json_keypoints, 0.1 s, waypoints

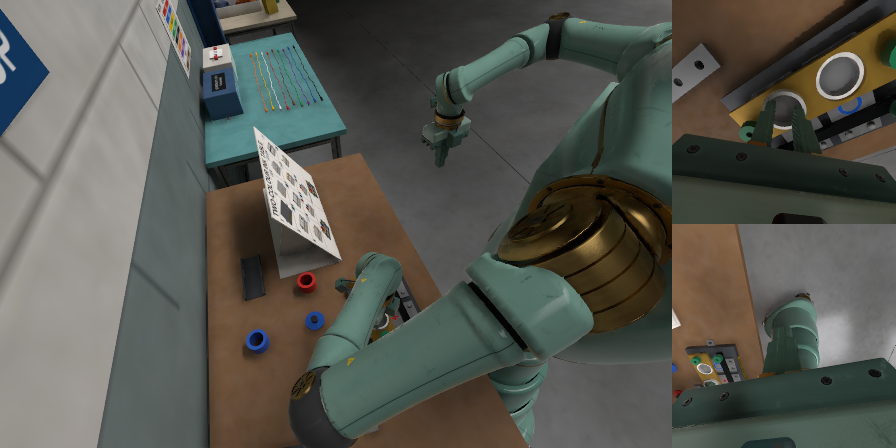R 376 -156 233, 0 0 -100, -35 -94 0, 0. L 263 243 52, 0 0 -100, 27 -96 -1, 22. Base. Camera 56 500 806, 51 -41 -76, -71 -70 -10
{"right": {"points": [375.6, -155.9, 352.7, 379.3, -146.7, 232.7, 372.4, -165.4, 232.7]}, "left": {"points": [263.9, 242.7, 172.3, 269.0, 223.1, 52.2, 257.7, 263.2, 52.5]}, "base": [0.0, 0.0, 0.000]}

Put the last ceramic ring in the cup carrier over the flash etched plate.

{"right": {"points": [375.3, -156.3, 353.1, 379.1, -147.0, 233.1, 372.1, -165.7, 233.1]}, "left": {"points": [262.7, 243.2, 173.2, 269.4, 221.7, 53.2, 257.2, 265.0, 53.1]}}
